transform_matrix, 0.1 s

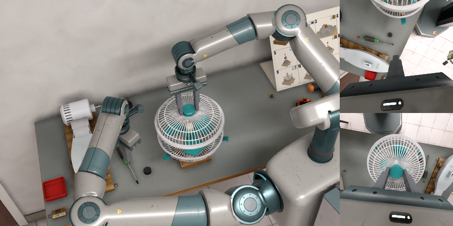R 519 164 277, -1 0 -100, 20 98 0, 48. L 482 432 224, 0 0 -100, -95 -32 1, 0. Base. Camera -420 647 1502, 60 -26 -76, -48 -87 -8
right matrix: -0.979 0.204 -0.006 0.519 0.204 0.979 0.002 0.164 0.006 0.000 -1.000 0.277; gripper: 0.048
left matrix: 0.322 -0.947 -0.004 0.482 -0.947 -0.322 -0.004 0.432 0.002 0.005 -1.000 0.224; gripper: 0.000
base: 0.000 0.000 0.000

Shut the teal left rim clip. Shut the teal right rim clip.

right matrix: -0.979 0.204 -0.005 0.518 0.204 0.979 0.002 0.164 0.005 0.001 -1.000 0.275; gripper: 0.038
left matrix: 0.322 -0.947 -0.003 0.482 -0.947 -0.322 -0.002 0.431 0.001 0.004 -1.000 0.224
